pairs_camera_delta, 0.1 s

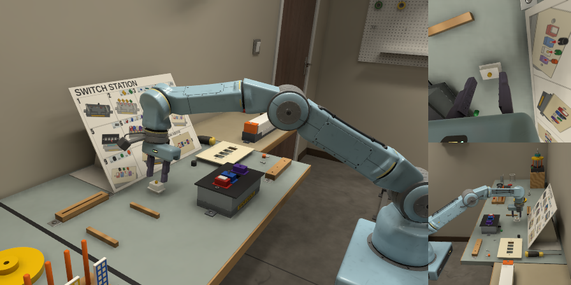R -171 82 870, -15 97 20, -82 -23 53, 42. Camera 437, 5 -94 -34

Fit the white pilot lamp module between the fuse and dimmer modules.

position x=-1 y=+12 z=+3
